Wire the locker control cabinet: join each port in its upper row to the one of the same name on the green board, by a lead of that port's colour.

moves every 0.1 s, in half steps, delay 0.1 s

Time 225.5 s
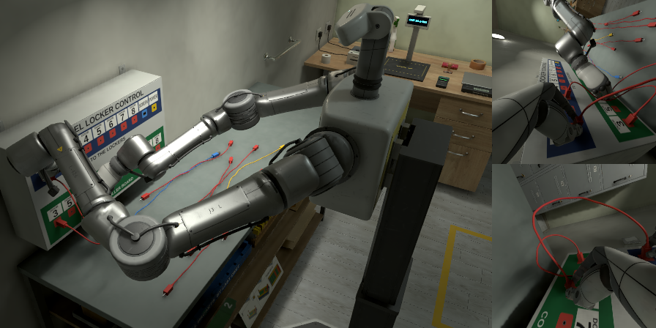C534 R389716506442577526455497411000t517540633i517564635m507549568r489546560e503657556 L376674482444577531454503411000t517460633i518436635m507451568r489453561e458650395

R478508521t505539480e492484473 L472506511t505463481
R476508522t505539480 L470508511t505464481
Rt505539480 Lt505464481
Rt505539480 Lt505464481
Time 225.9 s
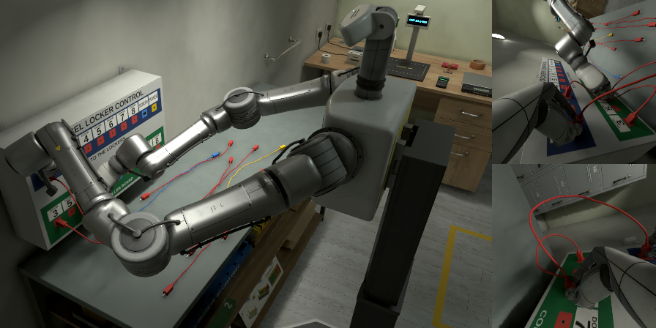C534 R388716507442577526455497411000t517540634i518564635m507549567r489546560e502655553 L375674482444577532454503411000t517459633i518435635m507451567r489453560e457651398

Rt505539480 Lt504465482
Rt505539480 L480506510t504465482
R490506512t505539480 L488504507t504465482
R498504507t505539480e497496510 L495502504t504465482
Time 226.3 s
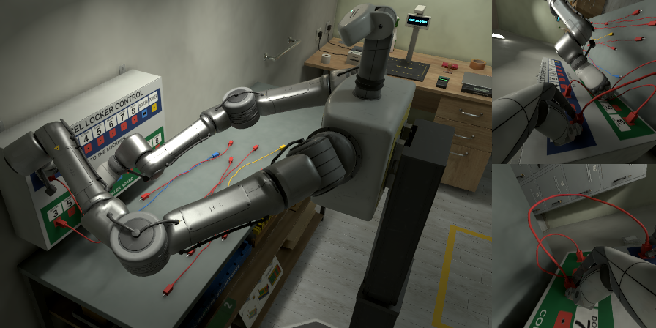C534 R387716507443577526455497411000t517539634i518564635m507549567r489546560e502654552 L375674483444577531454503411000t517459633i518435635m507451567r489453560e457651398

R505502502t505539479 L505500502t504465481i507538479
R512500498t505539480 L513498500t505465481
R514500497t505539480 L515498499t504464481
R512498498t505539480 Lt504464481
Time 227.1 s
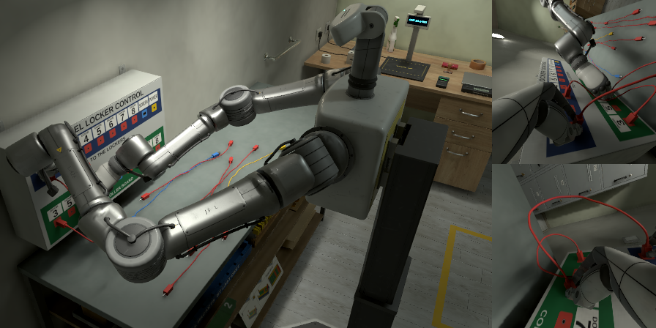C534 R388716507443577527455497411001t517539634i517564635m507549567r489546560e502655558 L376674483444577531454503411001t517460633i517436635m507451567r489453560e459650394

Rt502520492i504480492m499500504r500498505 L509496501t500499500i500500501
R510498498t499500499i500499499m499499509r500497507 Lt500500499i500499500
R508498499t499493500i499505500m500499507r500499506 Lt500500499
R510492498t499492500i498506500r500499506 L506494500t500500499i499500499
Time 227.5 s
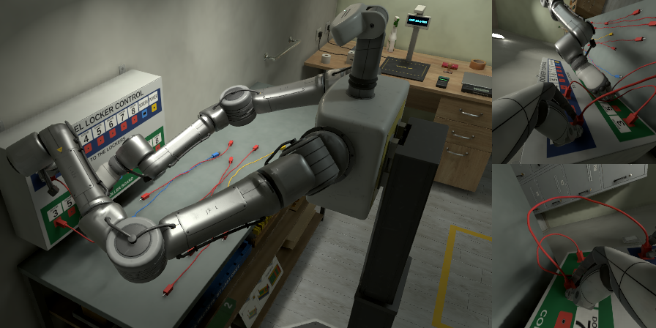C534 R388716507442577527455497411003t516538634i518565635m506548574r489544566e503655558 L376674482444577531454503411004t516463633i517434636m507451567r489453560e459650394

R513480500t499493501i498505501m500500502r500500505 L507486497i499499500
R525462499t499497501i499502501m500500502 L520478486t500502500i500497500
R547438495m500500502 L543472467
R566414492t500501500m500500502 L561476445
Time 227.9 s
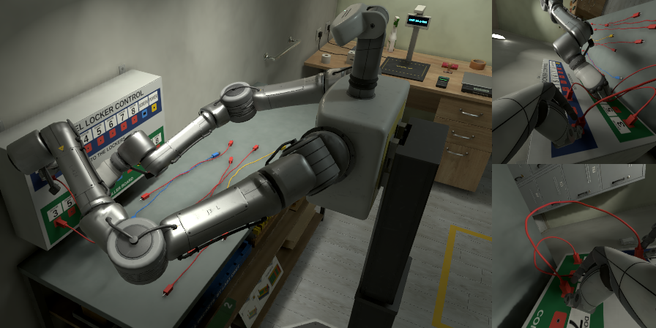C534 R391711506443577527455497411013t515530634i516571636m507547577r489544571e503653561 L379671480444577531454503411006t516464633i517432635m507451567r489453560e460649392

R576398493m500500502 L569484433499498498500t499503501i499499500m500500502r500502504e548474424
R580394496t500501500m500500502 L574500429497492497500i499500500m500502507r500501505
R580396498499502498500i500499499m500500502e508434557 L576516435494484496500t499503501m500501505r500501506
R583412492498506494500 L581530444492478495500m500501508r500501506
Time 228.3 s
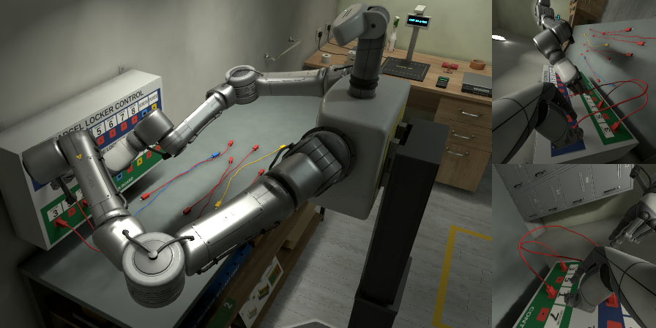C534 R408688505442577527454497411011t515531634i516570636m507547580r489544571e506642580 L395671465443578526460501409010t516467634i516430635m507453572r489454565e474641371

R589436481496510489500 L584538449492476495500m500500505r500501505
R599466469494516485500 L587542454491476493500m500499504r500502504
R606492458493522481500 L587542459492476490500m500500502
R607514462490526480500 L580544470495474491500m500500502
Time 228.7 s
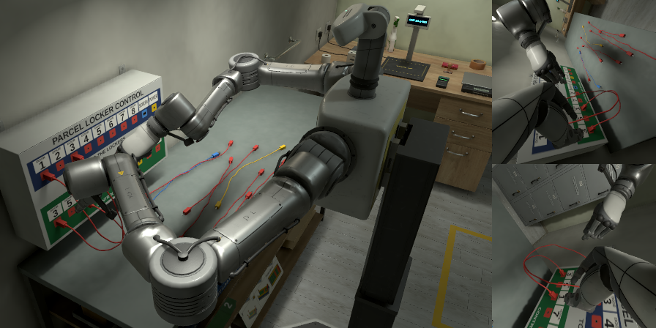C534 R425680500450582529447497415011t515532635i516569635m507547580r489544571e507637584 L410678456443581513474497403011t516468634i516430635m507452577r489456570e485632361

R603526478491528482500e499522492 L572548488495472493500r500500501
R594534512494528485500 L563548513496470495500m500500502
R584538547498526490500 L550548537498468501500
R574542577502524495500 L541548553500466504500
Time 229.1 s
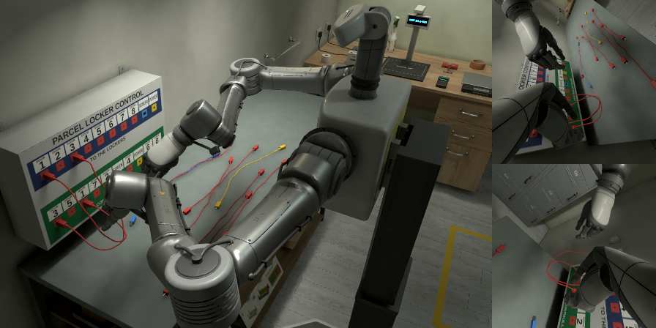C534 R445685499465588532432499427011t515532635i516569635m507547580r489544571e508641584 L424688454446584499494495400010t515468634i516430635m507453579r489457571e493630356

R568544596506524498500 L537548563500464506500
R564546606506522498500e552530570 L535548566501462508500
R557544611504522500500e557522571 L535548566501462508500
R549546614506522500500 L537548565499462509500
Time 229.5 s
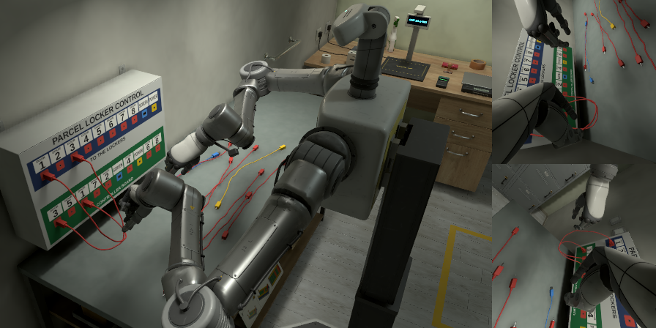C534 R459694518471588539421501438011t515532635i516569635m507547580r489544571e517649598 L431699466444582485521496402010t515468634i516430635m507453580r489457572e489663364

R540544617506522500500 L537548565499464509500
R532544620506522500500 L535550566498464507500
R529544622504522500500 L533552565498464507500
R527544622504522500500e578510558 L535552564498464507500
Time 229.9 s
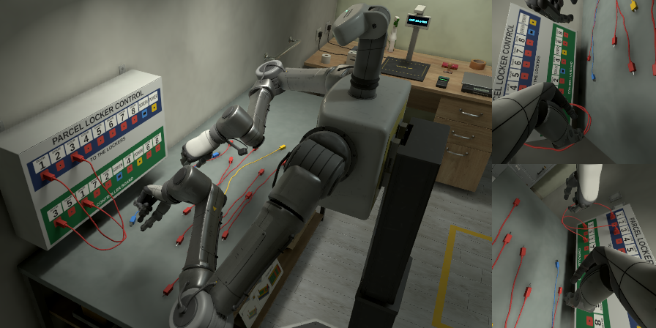C534 R466703543477586546413503451011t515532635i516569635m507547580r489544571e531653612 L438709478447579470546498411010t515468634i516430635m507453580r489457572e487690386

R526542621505522502500e576500555 L535550564498462507500
R526540621507520502500e578502550 L535550564498462507500
R528542620506520500500e581506544 L533550565498464507500
R526540621504522500500e579504539 L534550562498464507500
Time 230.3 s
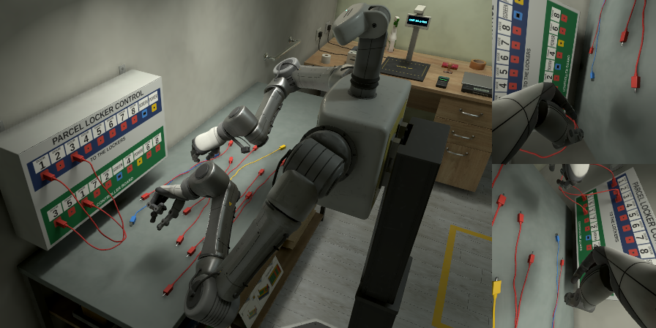C534 R472712568484584552406503465011t515532635i516569635m507547580r489544571e548655624 L445720491453577456568500427010t515468634i516430635m507453580r489457572e491707410

R525540619505522502500e575500534 L534550562498464507500e538544612
R525540619505520502500e568498528 L534550562498464507500e548540610
R527542618505520502500e567498524 L531550561500464506500
R526542621505522502500e561498520 L527548560500466506500
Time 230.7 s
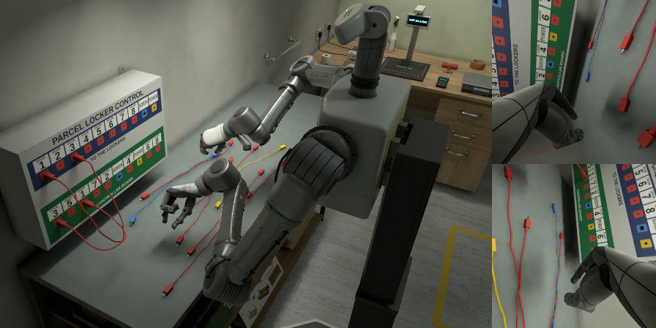C534 R477721594491582556402503480011t515532635i516569635m507547580r489544571e564655632 L452730504462574444585503447010t515468634i516430635m507453580r489457572e499716433

R525542619505522502500 L520546559500470504500
R523540617504520500500 L500540556501476502500
R525540617504520500500 L472532551502484499500
R525540617505520502500e534500506 L444524551503492497500
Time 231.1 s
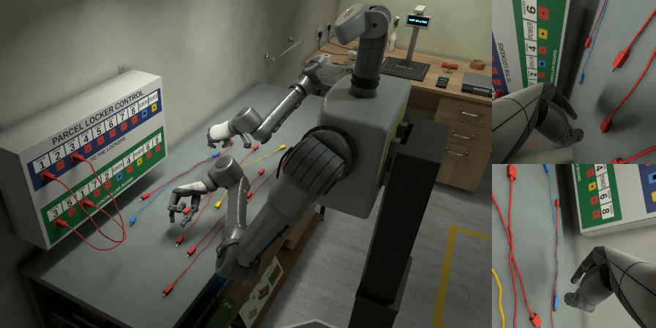C534 R482730619499581559400503495011t515532635i516569635m507547580r489544571e576655635 L454740516473573437594506466010t515468634i516430635m507453580r489457572e505718452

R525538617507520502500 L424516548505498496500
R523538617507520502500 L411512546504504494500
R525540617505522502500 L404510545504506494500
R524536610505520502500e509514496 L407508543504506494500
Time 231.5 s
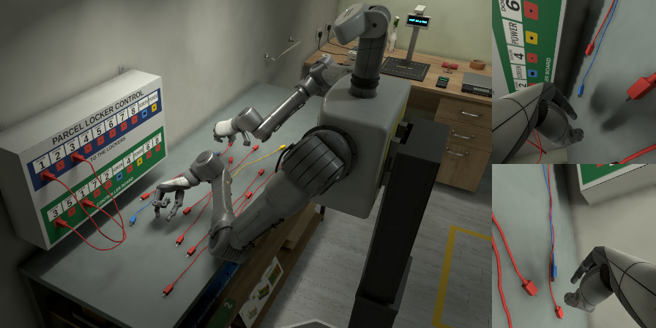C534 R488739645508578562400502510011t515532635i516569635m507547580r489544571e583656636 L438744526476574437594503467010t515468634i516430635m507453580r489457572e499713464

R521532597505516502500e499512496 L418506537504508494500
R516524575503512503500 L433504527505506496500
R512516549503510501500 L455504517
R507506525 L475500507
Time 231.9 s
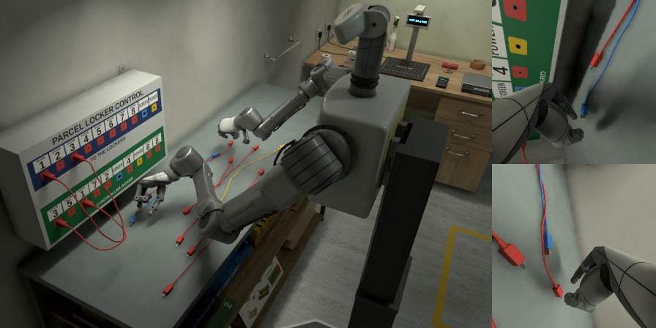C534 R492745664514577562402500521011t515532635i516569635m507547580r489544571e585658635 L422746534478576439594499465010t515468634i516430635m507453580r489457572e492704474

R505500507 L490498502
hold
hold
hold
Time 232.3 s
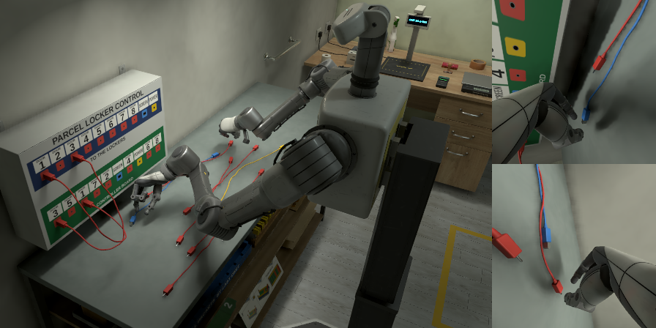C534 R493746666515577562403500522011t515532635i516569635m507547580r489544571e585659635 L420746535477576440593500464010t515468634i516430635m507453580r489457572e490702476

hold
hold
R498496494 L499498496
L498498494
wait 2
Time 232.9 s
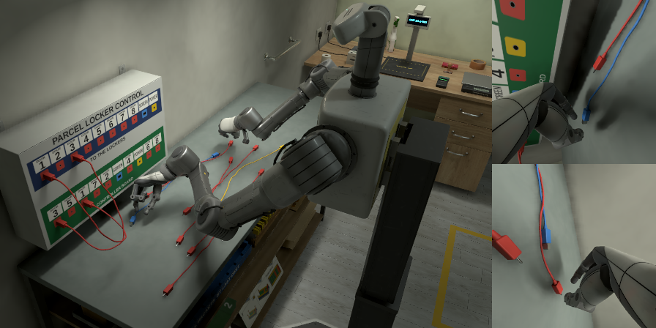C534 R492746666515577562403500522011t515532635i516569635m507547580r489544571e584659635 L420746535477576440593500464010t515468634i516430635m507453580r489457572e490702475

hold
R498504501500502500500 L492504496501500504500
R498512505500504500500 L483512496503496507500
R496522508500504500500 L473522495504494511500
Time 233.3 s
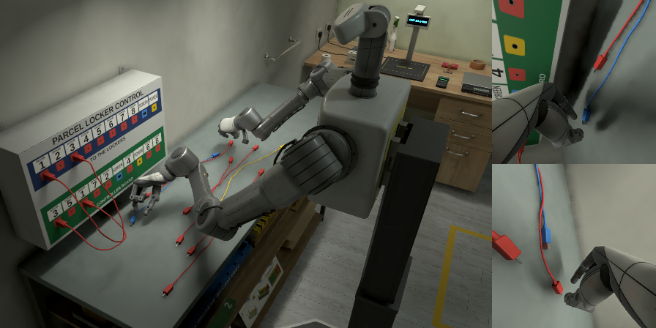C534 R492747667515577562403500524011t515532635i516569635m507547580r489544571e583660635 L418747535476576440594503465010t515468634i516430635m507453580r489457572e490702476

R497528510501504502500 L467530497507494512500
R498530507 L473532497506496511500
R501528502t501502500 L485528499t500499500i500501500
R502520499t501506500i500496501 L495520498t501496500i501504500
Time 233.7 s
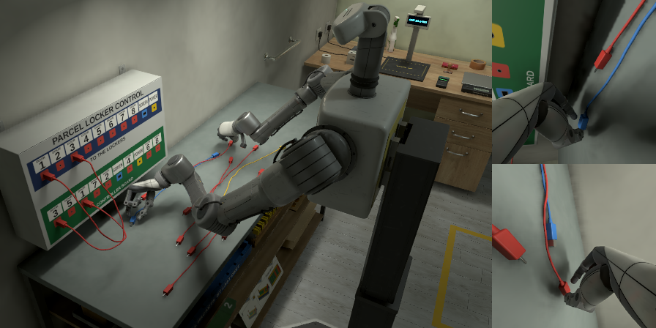C534 R491753668516577562403500526011t515532635i516569635m507547580r489544571e582664633 L413753535473576442594510469010t515468634i516430635m507453580r489457572e490700478

R501512497i500496500 L497512499
R500504496t501505500i501495500 L499506498t500496500i500504500
Rt501505500i501494500 Lt501496500i500504500
Rt500503499i500496499 L501500497500500500500i500505500
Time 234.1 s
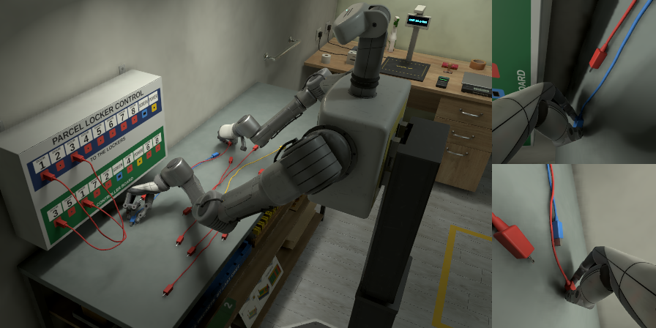C534 R491756669516577562403500525004t516537635i517566636m507547580r489544571e581667632 L412756535472576442594510468006t516465634i517434636m507453580r489457572e490700480

Rt501509497i501490497m500500498r500500498 Lt500497499i500503499
Rt501515494i502485494m500500496r500500497 Lt501490497i502509497m500500498r500500498
Rt501514495i502488495r500500497 Lt502484494i503515494m500500496r500500497
Rt501515495i502487495m500500497r500500497 Lt502482494i503515494r500500497
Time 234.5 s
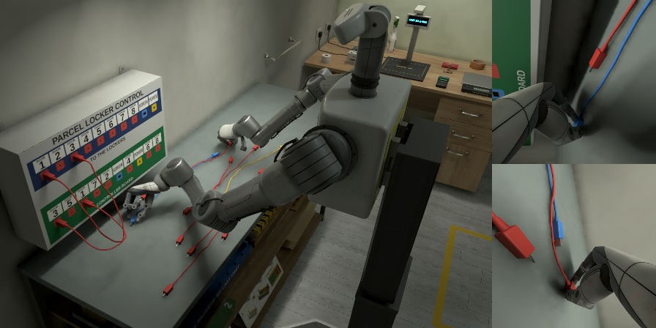C534 R491756668516577562403500525002t516538634i517564635m507547578r489544569e581667632 L412756535472576441594510469004t516464634i517436635m507453579r489457571e490699480

Rt501516495i502486495m500500497r500500497 Lt501482494i502515494m500500497r500500497
Rt502517494i503485494m500500497r500500497 L503498497t502483495m500500497r500500497
R500490500500502500500t502517494m500500497r500501497 L504494494t502483495m500500497r500500497
R503480501t502517494m500500497r500501497 L506488493t501486496i502512496m500500497r500500497
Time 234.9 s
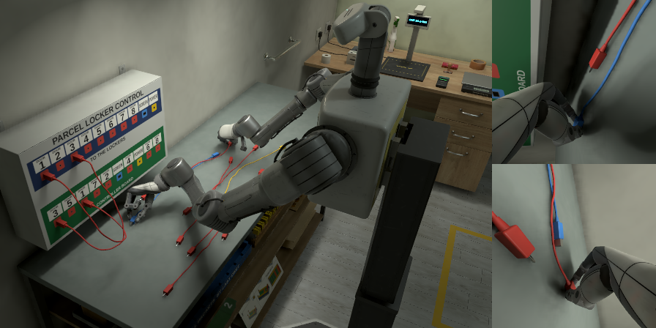C534 R491756668516577562403500525002t516538634i517564635m507548574r489544565e581667632 L412756535472576442594510468002t516463634i517437635m507453575r489456567e490700480

R505464509t501514496i501487496m500500497r500501497 L509480490t501490497i501507498m500500497r500499497
R508452516502502499500t500508498i500492498m500500497r500501497e505464513 L513474484t501492498i501505499m500500497r500499497
R511446530502506499500t500506498i500494498m500500497 L513470478499502496500t501492498m500500497e488506473
R514446542500508500500i501493498m500501497r500501499 L510470475498504494500t501491498i501507498m500499497r500499498
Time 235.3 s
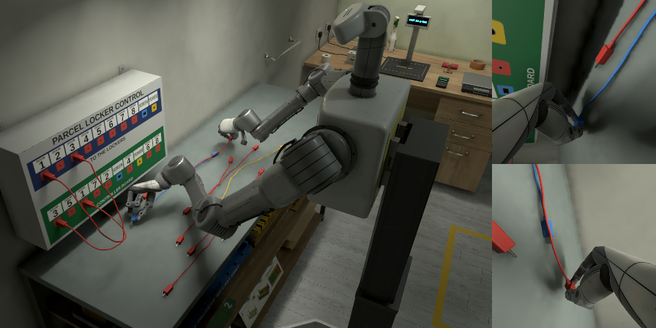C534 R492749671517577562404500527002t516538634i517565635m507548570r489546562e583662634 L414752533472576442594510468003t516463634i517436635m507452571r489456563e490702477

R517450556500510500500 L505474473497506493500t501490497i501510497
R518454564500512500500t501507498 L502478471496506491500t501488496i502512496r500499499
R521460567500512500500 L502482471497504493500t501493498i501507498r500499499
R525464566502510499500 L502482471497504493500t501493498
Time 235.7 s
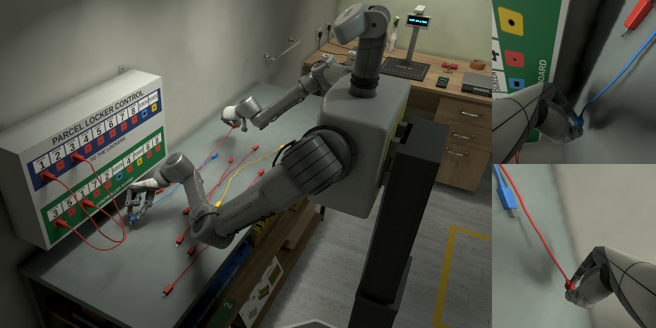C534 R496738685523577560406500535003t516538634i517565635m507549568r489546561e585654637 L415746528474577442593503464003t516463634i517436635m507451568r489454561e487704467

R532470563502510499500t500508498i501492498e504480505 L501486468496504495500t501493498
R537474563500508500500t500507498i501493498e504482505 L501488470497504497500t501492498
R541480564500508500500m500500501e508486504 L501492470499504498500
R545486562500506500500 L503494469500504500500
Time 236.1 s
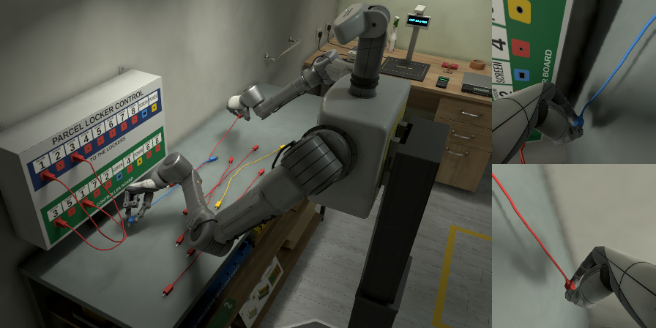C534 R502734698526577559408500540003t516538634i517565635m507549568r489546561e587651638 L415744523475577441592500461004t516464634i517436635m507451568r489454561e487705463

R549488561500506500500 L503498469500504500500
R549486561502506499500 L501496470
R542488555502506499500t500508498i501492498 L500496472500502500500
R535490549 L500496477500502500500
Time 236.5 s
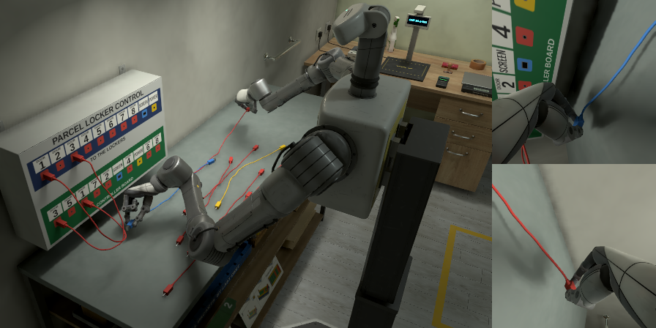C534 R513732712530576557411501545003t516538634i517565635m507549569r489546561e591649638 L415744516473577442591500459004t516464634i517436635m507451568r489454561e487708455

R525492533501502502500t500507498i501493498 L500496483
R518494519501502502500t500507498 L501498487
R509494507t500507498
R504496500
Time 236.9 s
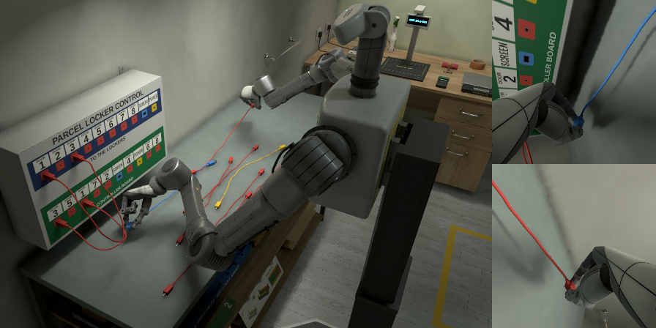C534 R517731718530577557411500546003t516538634i517565636m507549569r489546561e592649638 L415744514473577442591500458004t516464634i517436635m507451568r489454561e487708452

R501496497
hold
hold
hold
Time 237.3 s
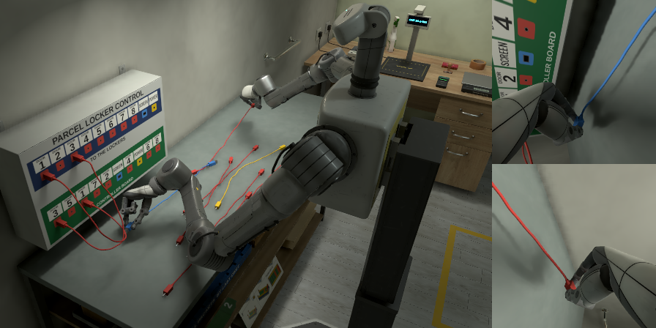C534 R517731718530576557411500546003t516538634i517565636m507549569r489546561e592649638 L415744514473577442591500458004t516464634i517436635m507451568r489454561e487708452

R504496499 L500498496
R506494504 L500498494
R509494507 L500498494500502500500
R507494508 L498498494
R508494505 L497498493
